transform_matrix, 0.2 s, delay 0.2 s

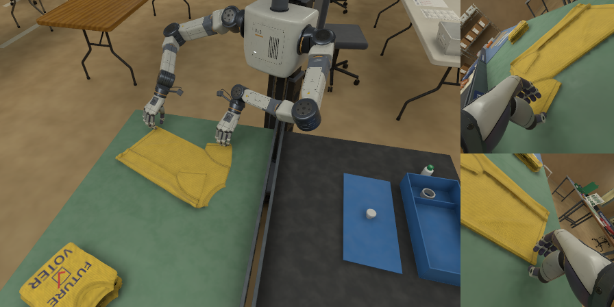R 551 -335 831, 7 0 -100, 100 3 7, 33, tips 15 23 124, 21 71 125, 4 71 125, -13 72 122, -27 74 110. L 456 -3 839, 7 0 -100, -100 -3 -7, 33, tips 15 -23 124, 21 -71 126, 4 -71 125, -13 -72 122, -27 -73 110. Camera 1248 616 1769, -56 -42 -71, -59 81 0
right matrix: -0.030 0.997 0.066 0.551 1.000 0.030 0.002 -0.335 0.000 0.066 -0.998 0.831; gripper: 0.033; thumb: 0.015 0.023 0.124; index: 0.021 0.071 0.125; middle: 0.004 0.071 0.125; ring: -0.013 0.072 0.122; little: -0.027 0.074 0.110
left matrix: 0.029 -0.997 0.069 0.456 -1.000 -0.029 0.004 -0.003 -0.002 -0.069 -0.998 0.839; gripper: 0.033; thumb: 0.015 -0.023 0.124; index: 0.021 -0.071 0.126; middle: 0.004 -0.071 0.125; ring: -0.013 -0.072 0.122; little: -0.027 -0.073 0.110

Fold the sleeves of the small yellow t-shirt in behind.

right matrix: -0.029 0.997 0.067 0.551 1.000 0.029 0.002 -0.335 0.000 0.067 -0.998 0.813; gripper: 0.034; thumb: 0.015 0.022 0.124; index: 0.021 0.070 0.125
left matrix: 0.028 -0.997 0.069 0.457 -1.000 -0.028 0.002 -0.003 0.000 -0.069 -0.998 0.815; thumb: 0.015 -0.022 0.124; index: 0.021 -0.071 0.125
